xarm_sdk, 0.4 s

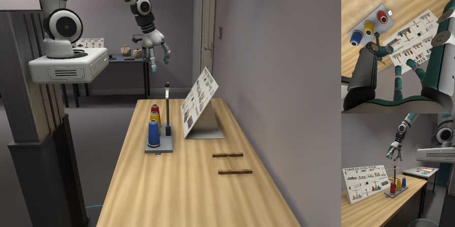R 402 208 361, 29 18 -94, 95 5 30, 46, tips 0 -31 146, 111 -36 131, 18 25 147, -18 25 147, -109 -35 133. Base. Camera 420 -960 589, 2 92 -39, 100 -3 -2
arm.set_servo_cartesian([402.1, 208.4, 361.4, 162.3, -8.9, 95.9])
arm.set_gripper_position(247)
arm.move_thumb(0.0, -30.9, 146.4)
arm.move_index(111.5, -36.1, 130.5)
arm.move_middle(18.3, 24.8, 146.6)
arm.move_ring(-18.0, 25.3, 146.7)
arm.move_little(-108.5, -35.2, 133.1)
base.move(0.0, 0.0, 0.0)

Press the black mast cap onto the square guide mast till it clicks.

finish()
